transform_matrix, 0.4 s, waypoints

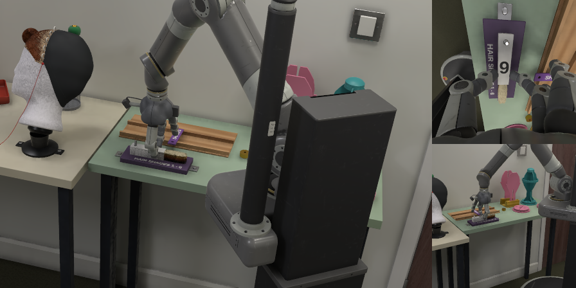R 545 157 55, 7 -7 -100, 81 -58 10, 22, tips 0 -24 176, 30 99 175, 0 21 178, -30 99 175. Base. Camera -1078 771 1059, 78 -39 -49, -40 -91 9
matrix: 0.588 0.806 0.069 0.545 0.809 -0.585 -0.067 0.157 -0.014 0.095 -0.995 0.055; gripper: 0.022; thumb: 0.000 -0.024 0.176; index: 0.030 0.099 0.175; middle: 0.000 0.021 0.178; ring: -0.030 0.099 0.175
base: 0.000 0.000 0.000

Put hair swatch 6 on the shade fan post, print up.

matrix: 0.588 0.806 0.070 0.545 0.809 -0.584 -0.067 0.157 -0.013 0.096 -0.995 0.054; gripper: 0.031; thumb: 0.000 -0.028 0.176; index: 0.030 0.100 0.174; middle: 0.000 0.025 0.178; ring: -0.030 0.100 0.174
